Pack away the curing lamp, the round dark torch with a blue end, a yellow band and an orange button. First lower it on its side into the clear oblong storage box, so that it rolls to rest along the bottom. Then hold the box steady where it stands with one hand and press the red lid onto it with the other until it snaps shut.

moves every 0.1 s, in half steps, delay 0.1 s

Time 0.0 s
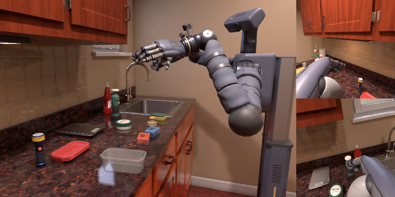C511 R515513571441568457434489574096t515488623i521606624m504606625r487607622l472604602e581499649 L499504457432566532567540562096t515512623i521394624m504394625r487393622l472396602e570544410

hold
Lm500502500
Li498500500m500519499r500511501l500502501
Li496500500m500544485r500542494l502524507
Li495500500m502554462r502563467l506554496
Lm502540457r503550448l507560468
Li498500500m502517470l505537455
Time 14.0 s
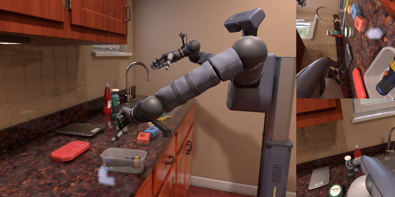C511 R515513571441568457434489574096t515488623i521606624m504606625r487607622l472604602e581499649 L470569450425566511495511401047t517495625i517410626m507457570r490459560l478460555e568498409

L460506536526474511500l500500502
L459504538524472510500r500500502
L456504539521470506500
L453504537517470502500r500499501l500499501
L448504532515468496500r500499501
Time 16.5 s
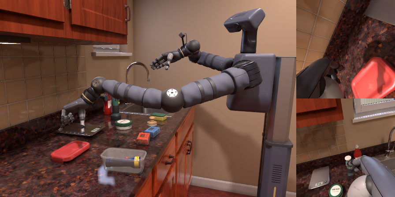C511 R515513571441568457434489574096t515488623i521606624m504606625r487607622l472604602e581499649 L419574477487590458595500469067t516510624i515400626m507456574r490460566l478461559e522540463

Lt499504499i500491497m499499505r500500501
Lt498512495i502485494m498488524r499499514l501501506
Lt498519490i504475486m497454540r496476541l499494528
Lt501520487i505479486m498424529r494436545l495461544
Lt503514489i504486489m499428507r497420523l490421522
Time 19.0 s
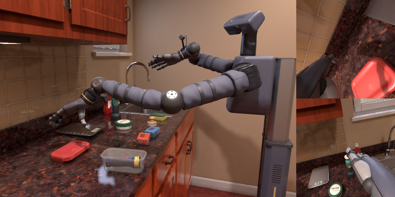C511 R515517571441568457434489574028t556604574i527640601m504653602r482645597l460621588e581503649 L418574477486590458595500468096t515536606i521370607m504369608r488369604l470377586e522542463

R500530500t497501500e500530500 Le497516501
R500534500t496501500e500534500 Le497518501
R500536500t499500500e500538500 Le496520500
R500538500e500540500 Le497522501
R500540500e500540500 Le496520503
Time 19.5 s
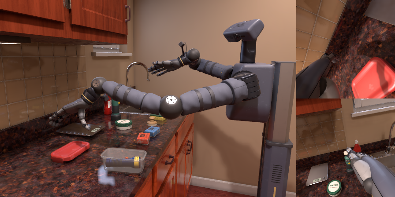C511 R515526571441568457434489574027t553605574i526640601m504653602r482645597l460621588e581512649 L419574477486590458595500468096t515536606i521370607m504369608r488369604l470377586e521547463

R502542501t501500500e500542500 Le496522504
R502542501e500544500 Le496520507
R500542500e500542500 Le496518507
R500544500e500542500 Le496518507
R501542498e500542500 Le496518504
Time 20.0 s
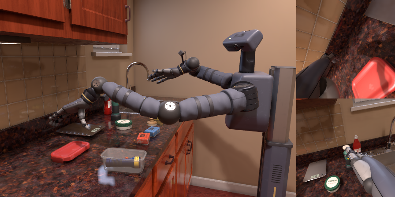C511 R515538571441568457434489574028t556604574i526640601m504653602r482645597l460621588e581524649 L418574477486590458595500468096t515536606i521370607m504369608r488369604l470377586e519553464

R500540500e500542500 Le496518507
R500538500e500540500 Le497518510
R502536501e500538500 Le498514508
R502534501e500534500 Le496512507
R500532500e500532500 Le498512508
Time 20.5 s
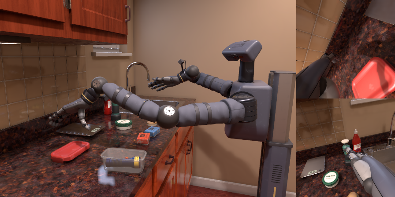C511 R515548571441568457434489574028t555604574i526640601m504653602r482645597l460621588e581535649 L418574477486590458595500468096t515536606i521370607m504369608r488369604l470377586e518557466

R500528500e500528500
R500524500e500524500 L500500500e497508505
R500518500e500520500 Le500508504
R500516500e500516500
R502512501e500512500 L500502500
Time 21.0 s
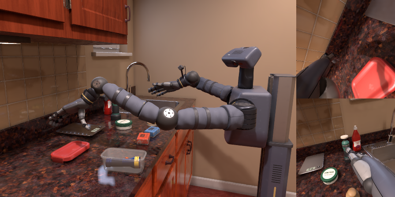C511 R515556571441568457434489574028t555604574i526640601m504653602r482645597l460621588e581543649 L418574477486590458595500468096t515536606i521370607m504369608r488369604l470377586e518560468

hold
R500502500
hold
hold
L500518500t500498503i500503503m500503503r500503502l501503504
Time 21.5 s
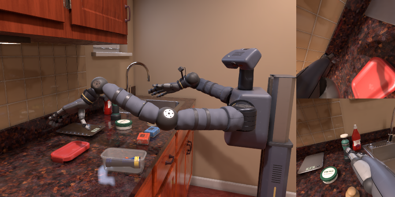C511 R515558571441568457434489574028t555604574i526640601m504653602r482645597l460621588e581544649 L418574477486590458595500468096t515536606i521370607m504369608r488369604l470376585e518560469

L499536502t500491508i500512509m500511509r500511509l502510511
L496554503t500489509i500513510m500512510r500512510l502511511
L495562502t500490507i500513509m500513509r500512509l501506506
L497562501502500501500t500493505i500505504m500506504r500508505l500505504
L500554500t500495503i500505503m500506503r500505503l500503502
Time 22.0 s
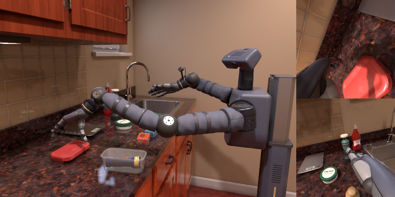C511 R515558571441568457434489574028t555604574i526640601m504653602r482645597l460621588e581544649 L418587478486590458595500468096t515524616i521385619m504384620r488383616l472388597e518567467

L500544500t500496502i500504502m500504502r500504503
L500534500t500496503
L500520500t500498501i500505502m500502501
Lt500505498i500500501
Lt500497501i500499500m500499500
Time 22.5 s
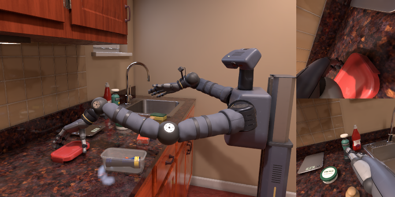C511 R515558571441568457434489574028t555604574i526640601m504653602r482645597l460621588e581544649 L418596478486590459595500468096t515518620i521391622m504389622r488388619l473394601e519574465

Lt500498501m500500501l499496498
Lt500494503i500506503m500503502r500505502l499504503
Lt500489504i500512504m500512503r500513502l500511506
Lt500488504i500513503m500512502r500513502
Lt500497501i500508501m500510501r500507501l500504502
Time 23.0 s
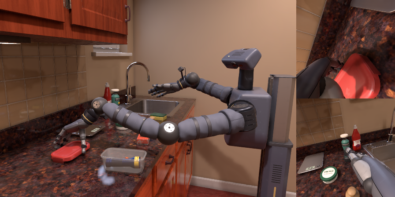C511 R515558571441568457434489574028t555604574i526640601m504653602r482645597l460621588e581544649 L418596478486590459595500468096t515514622i521396625m504396625r488397621l472402605e519574465

Lt500503499i500497499m500506500r500506500l499500500
Lt500501499i500500501m500501500l499500500
Lt500486503i500509502m500502500
Lt500473505i500518503m500506501r500504501
Lt501464504i500519502m500509500r500506501l500498499
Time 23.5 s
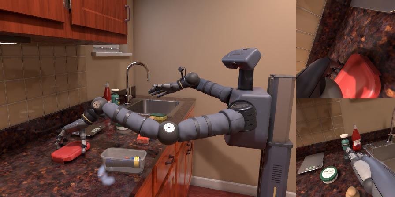C511 R515558571441568457434489574028t555604574i526640601m504653602r482645597l460621588e581544649 L418596478486590459595500468096t515513622i521400626m504402625r488404621l472407608e519574465

Lm500509500r500507501
Lt502462504i499520500m500514499l500502501
Lt501464504
Lt501465505i500518501
R501500498 L500498500t502463504
R501506489504494502500 L500482500t502461504i500518501
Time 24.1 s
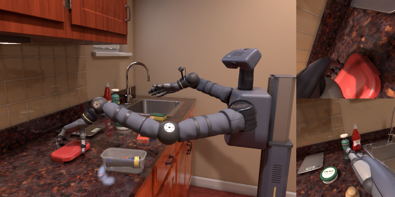C511 R515558571441568457434489574028t555604574i526640601m504653602r482645597l460621588e581544649 L418595478486590459595500468094t515512623i521403625m504403625r487405622l472409609e519573465

R499512479507488504500 L500460500i499519501
R500520469510482507500 L505432498499504502500t500461504m500514500
R500524460513476509500 L514418494499510502500i499521501m500515500r501503500
R501528453515472510500 L530428484500520500500
R501528449517470511500 L544448475500530500500
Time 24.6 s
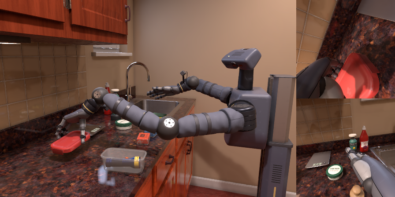C511 R515562564444569455425481564028t555604574i526640601m504653602r482645597l460621588e579546647 L419582477484590459594501465094t516511623i521402625m504402625r487408622l472409609e519568465

R499528448517470511500 L551470469500534500500
R498530450515470510500 L554484469501536498500
R499530453515470510500 L554490471501538498500
R501528453517472511500 L554490471500538500500t499463503i500521501r501504500e535514435
R500528451517472511500 L555490469501536498500e536510440
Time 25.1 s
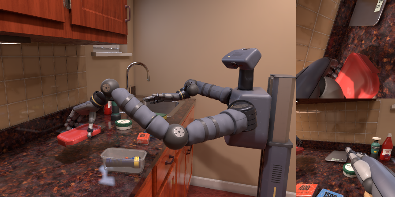C511 R515570550451572451413465535028t555604574i526640601m504653602r482645597l460621588e575550644 L432573470472590466578501437094t516511623i521402625m504402625r487408622l472409609e525572447

R500528451515470510500 L556492468503536499500e534506445
R500528451515470510500 L554494469503538499500
R499528453515472510500 L553496470503538499500
R499528453515472510500 L553498470503536499500
R500528451515470510500 L554500469504536497500
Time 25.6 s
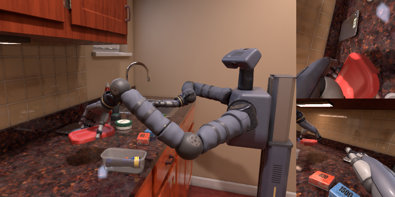C511 R515579536458575450412453504028t555604574i526640601m504653602r482645597l460621588e571553640 L446571462461590479551502414094t516511623i521402625m505402625r487409622l472409609e535574432

R501528449517470511500 L554500469504536497500
R500528451516472512500e483496476 L552502468505536498500
R500528451514472512500 L551504469505538498500
R500528451515470510500 L551504469505538498500
R500528451515470510500 L551506469505536498500t498464503i499521501m499516499
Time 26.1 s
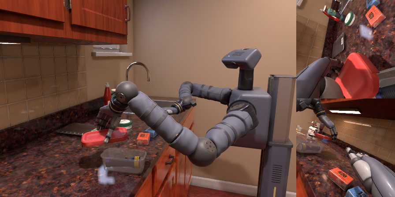C511 R514587522464579451421446472028t555604574i526640601m504653602r482645597l460621588e566553632 L461571454457590497518505402094t515511623i521402625m505402625r487409622l472409609e544575423

R500528451517472511500e480514463 L552506468505536498500
R499528448517472511500e479528465 L549508469504534497500
R496530445515472510500e478526458 L544510475504532497500
R490534435515472510500e475530443 L531522482503522499500
R485540423513474509500e473526429 L516530490503510499500
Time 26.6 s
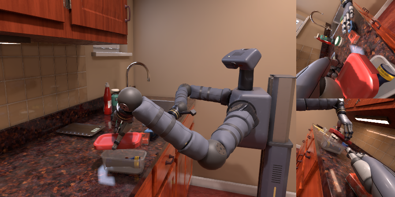C511 R514595508469584455438447443028t555604574i526640601m504653602r482645597l460621588e560556622 L474573446460590515484509402094t514511623i521403625m504402625r487409622l472409609e549575418

R476538414510480507500e475520416 L506520496501504498500
R469536413508486506500e477534411
R468532417e485554412 Lt500464504
R468528426500498500500e493558420
R475522443500500500500e500552437 Le501498498
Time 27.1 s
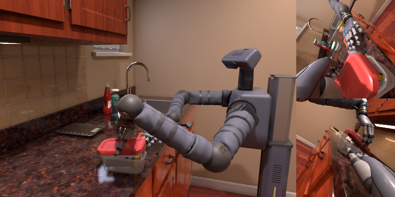C511 R507605485472587458452450428028t555604574i526640601m504653602r482645597l460621588e553565599 L476577445461590518479510403094t514511623i521403625m504402625r487409622l472409609e552576416

R481514462e503538459 L500500500
R490506484e502520479
R497502496e502510496
Re502508501
hold
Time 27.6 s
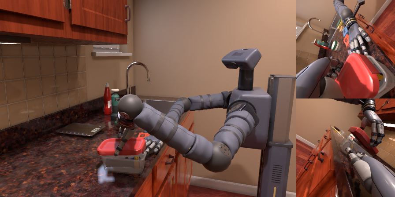C511 R502609476472587458452450428028t555604574i526640601m504653602r482645597l460621588e553572589 L476577445461590518480510403094t514512623i521403625m504403625r487409622l472409609e552575416

hold
R498500495 L502502501499500502500t500465504i499521501
R498500486e501506485 L503502499501500503500
R498502481e503516481 L504504497502498505500
R498502481e503514481 L504504497502498505500
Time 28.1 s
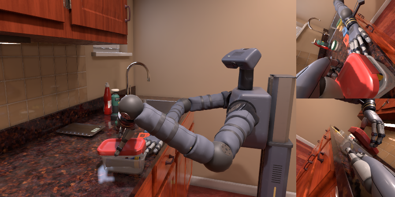C511 R502609475472587458452450428028t555604574i526640601m504653602r482645597l460621588e553573587 L476578445460590517480510403094t514512623i521403625m504403625r487409622l472409609e553575415

R498500486e503508486 L504504500502498505500
R498500490 L504504502502498505500
R499500493 L504502500500500504500
R500500496 L503502499501500503500
Rm500500501
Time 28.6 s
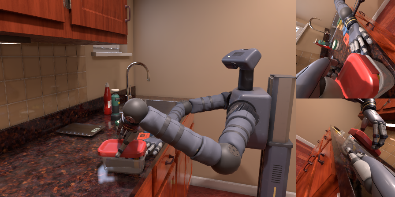C511 R501610470472587458452450428028t555604574i526640601m504653602r482645597l460621588e554575583 L477579444455588518481510402094t514512623i521403625m504403625r487409622l472409609e558575412

hold
Rm501500500
Rm501501499
hold
hold
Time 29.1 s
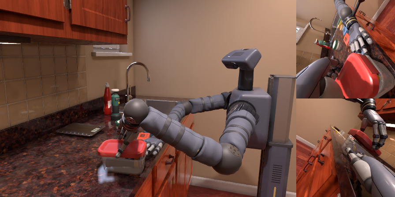C511 R501610470472586458452450428028t555604574i526640601m504653602r482645597l460621588e554575583 L477579444455587518481511402094t514512623i521403625m504403625r487409622l472409609e558575412

Rm500498502 Lt501466504i500522501
Rm500497503
Rm500500499
Rm500501498
hold
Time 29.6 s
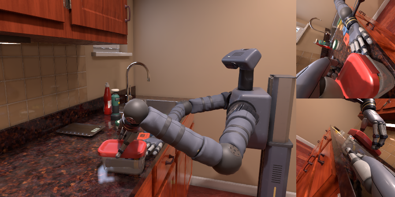C511 R501610470472587458452450428027t555604574i526640601m504652604r482645597l460621588e554575583 L477579444455587518481511402094t515512623i521403625m504403625r487409622l472409609e558575412

hold
hold
hold
L501504498t499467504i499522501m500515500
L501508498500502500500
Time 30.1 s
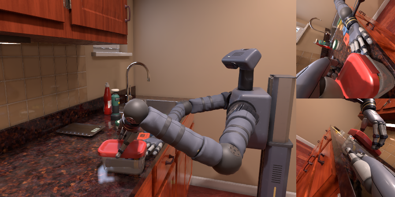C511 R501610470472587458452450428027t555604574i526640601m504653602r482645597l460621588e554575583 L477579444455587518481511402094t515512623i521403625m504403625r487409622l472409609e558575412

L501512498
L502514501
R500500500 L502510505
L504504509497500501500
Rm500500501 L507504508496500503500
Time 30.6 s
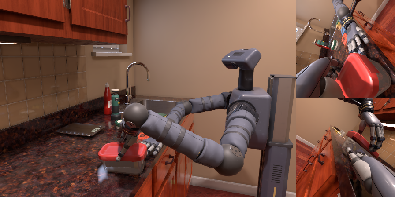C511 R501610470472587458452450428027t555604574i526640601m504653602r482645597l460621588e554575583 L477582444455587519480511403094t515512623i521403625m504403626r487409622l472409609e560576411

R499500497 L509506504494500504500
Rm500501500 L507508504490500506500
L504508504488500507500e516486490
R501498498m500502497 L502508505489500504500
R501498498m500500499 L501506503492500503500
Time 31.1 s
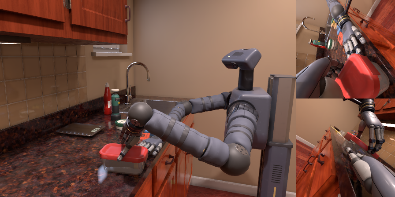C511 R501610470472586458452450428027t555604574i526640601m504653603r482645597l460621588e554576583 L479583445451586513480504402094t514513623i521404625m504404626r487409622l472409609e564574409

Rm500502497
R501500498m501502497
hold
Rm501503495 Lt501467505
Rm501504494
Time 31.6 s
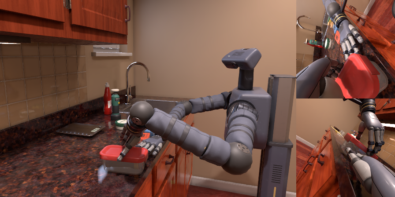C511 R501610470472586458452450428026t555604574i526640601m504651605r482645597l460621588e554575582 L479584445450586509480498402094t514513623i521404625m504404626r487410622l472409609e564573408

Rm501504494 L499502502
R499500497m501504493 L500506500
Rm502504493 L500508500
R500498496m501505491 L501512503t503467505i499520501m500513499r501503500
Rm501506490 L499516502
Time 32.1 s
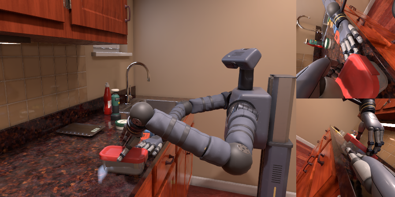C511 R501610469472586458452450428027t555604574i526640601m504651605r482645597l460621587e554575582 L478585445450586509480498402095t513514622i521405625m504404626r487410622l472409609e565574408

Rm501506489 L499518502
Rm502507489 L499522502
Rm502508487 L499526502t506466506i500518501m500511500r501503500
R500500496m502504495 L497530501
Rm503502499 L497532501t504458505i501519500m501511499r501505500
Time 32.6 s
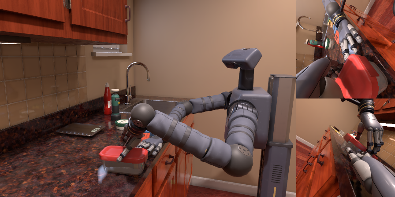C511 R501610469472586458452449429029t555604574i526640601m503656595r482645597l460621587e554576582 L479585445448585510480499402095t511515622i520406625m504405626r486411622l472409609e565575409

Rm503501501 L497536501
Rm503501501 L496540500
Rm504500501l500500499 L496540500
Rm504500501
Rm504500501
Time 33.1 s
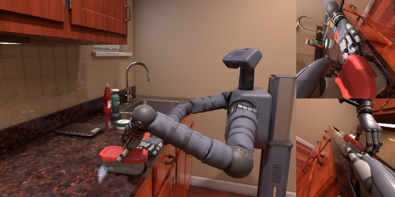C511 R501609469471586458452449429029t555604574i526640601m503656597r482645597l460621587e554576582 L479586445447584510480499402095t508515621i520406625m503405625r486410621l472409609e565577409

Rm504499502l500500499
hold
Rm505499501l499504496
hold
Rm505499501
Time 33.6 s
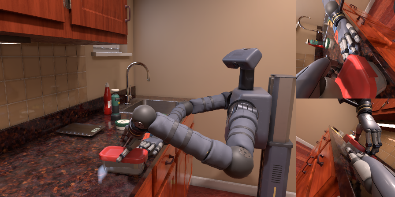C511 R501609469471586457452449429029t555604574i526640601m503656598r482645597l461619590e554576582 L479586445447584510480499402095t508515621i520406625m503405625r486410621l472409609e565577409

Rl500502497
Rm505499502l500500499
hold
Rm504497503l500500499
Rm504497503l500503496
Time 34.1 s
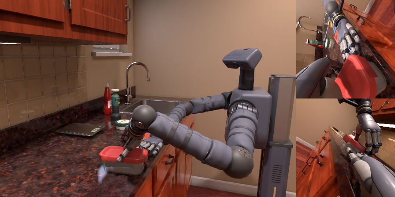C511 R501609470471586457451449429029t555604574i526641601m504656599r482645597l461620589e554576582 L479586445447584510480499402095t508515621i520406625m503405625r486410621l472409609e565577409

Rm504497503
Rm504498502
hold
Rm503498502
Rm503498502
